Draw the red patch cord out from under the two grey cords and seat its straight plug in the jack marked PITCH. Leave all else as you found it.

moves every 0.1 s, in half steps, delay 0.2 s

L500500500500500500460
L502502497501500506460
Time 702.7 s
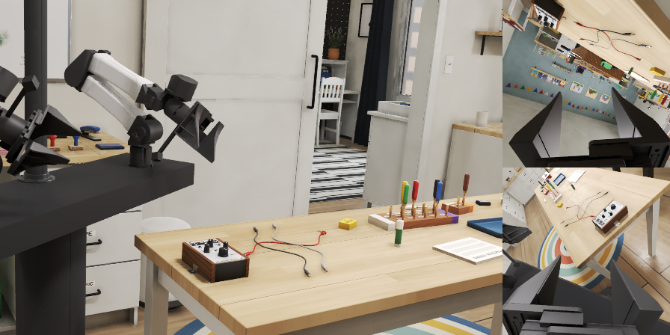C511 R417560554581552526492554416075 L479569637567534433544554572075

L505504494502500514460
L510508480502500530476
L516510462505500549500
L523518444505498569500
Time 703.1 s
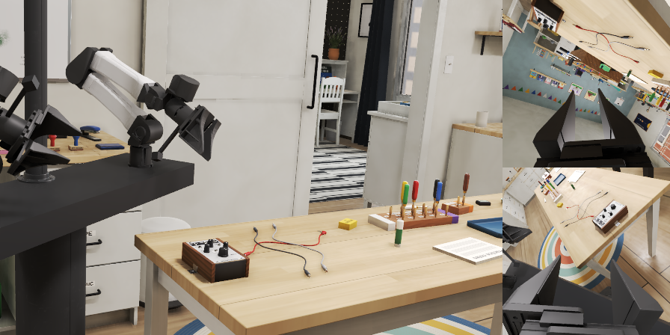C511 R417560554581552526492554416075 L480570636565537434542555572028

L528524431505494582500
L531534420503488591500
L531536413504484596500
L532540406504478599500
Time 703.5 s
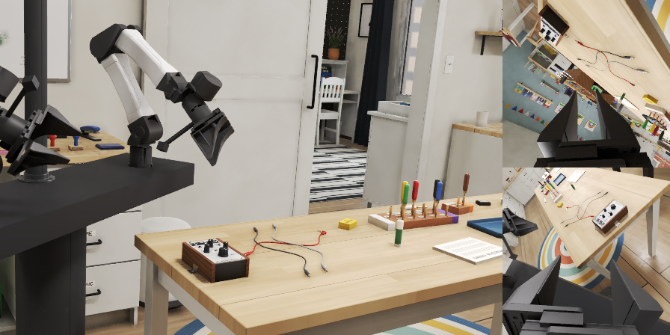C511 R417560554581552526492554416075 L486573628550557435525562574028

L535538396507472599500
L533542392509466600500
L534544390512460600500
L535548388516454598500
